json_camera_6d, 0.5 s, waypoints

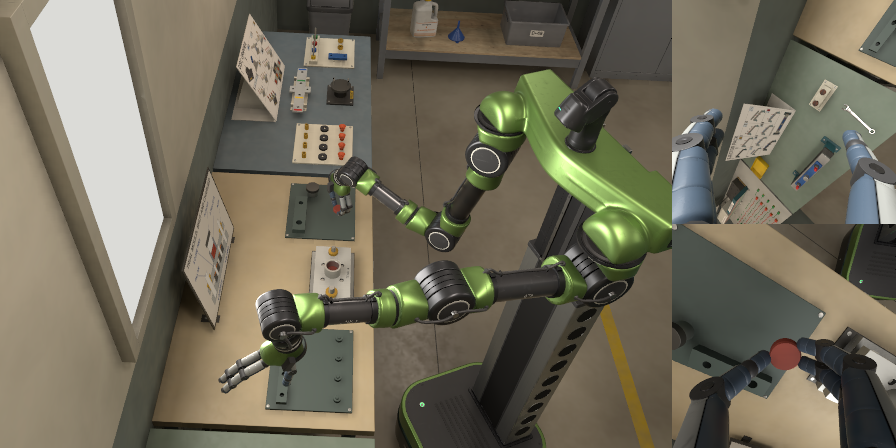R 8 -59 2234, -4 68 73, 54 63 -55, 28, tips 0 -23 145, 12 22 146, -12 22 146. L -164 330 1338, -51 68 53, 79 13 60, 126, tips 0 75 145, 12 -74 147, -12 -74 147. Base. Camera 2561, 4 -68 -73
{"right": {"position": [0.008, -0.059, 2.234], "rotation": [0.838, -0.376, 0.395, 0.544, 0.632, -0.553], "gripper": 0.028, "thumb": [0.000, -0.023, 0.145], "index": [0.012, 0.022, 0.146], "middle": [-0.012, 0.022, 0.146]}, "left": {"position": [-0.164, 0.330, 1.338], "rotation": [-0.344, -0.719, 0.605, 0.791, 0.125, 0.599], "gripper": 0.126, "thumb": [0.000, 0.075, 0.145], "index": [0.012, -0.074, 0.147], "middle": [-0.012, -0.074, 0.147]}, "base": [0.000, 0.000, 0.000]}

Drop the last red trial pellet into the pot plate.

{"right": {"position": [-0.005, 0.067, 2.099], "rotation": [0.838, -0.377, 0.395, 0.544, 0.626, -0.559], "gripper": 0.013, "thumb": [0.000, -0.015, 0.142], "index": [0.012, 0.016, 0.144], "middle": [-0.012, 0.016, 0.145]}, "left": {"position": [-0.164, 0.330, 1.338], "rotation": [-0.344, -0.718, 0.605, 0.792, 0.124, 0.598], "gripper": 0.126, "thumb": [0.000, 0.075, 0.145], "index": [0.012, -0.074, 0.147], "middle": [-0.012, -0.074, 0.147]}, "base": [0.000, 0.000, 0.000]}
